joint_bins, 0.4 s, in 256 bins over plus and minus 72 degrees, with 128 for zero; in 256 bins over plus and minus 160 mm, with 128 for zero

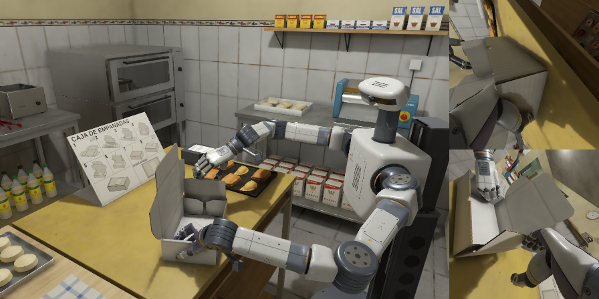R joints 92 22 -80 89 51 -59 27, 676 23 1009, 44 -4 -89, 67 68 30, 69, tips 16 5 124, 21 89 126, 4 89 125, -13 90 122, -28 92 108. L joints 72 50 -64 68 110 -53 -116, 733 309 908, 79 -3 -61, 14 98 14, 4, tips 18 -27 123, 22 -46 124, 7 -45 125, -12 -45 120, -28 -48 109. Torso joints 579. Base. Camera 574 1088 1568, 3 -92 -38, -100 -4 1

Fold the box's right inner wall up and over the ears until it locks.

132 124 123 114 156 144 64 184 128 128 128 129 127 127 128 128 128 128 128 128 128 128 128 128 128 128 128 128 128 128 0 128 128 128 128 128 128 128 128 128 128 128 128 128 128 128 127 128 128 128
